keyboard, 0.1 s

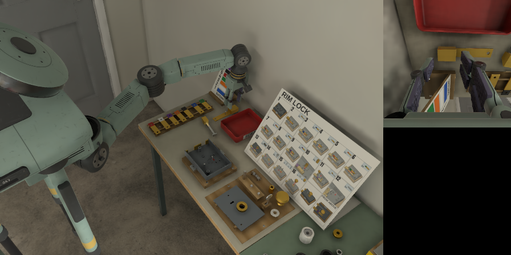R 172 1044 1179, -4 100 5, -83 0 -56, 50. Base. Camera 1106, -1 72 70, 100 1 0

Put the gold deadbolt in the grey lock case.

> f2
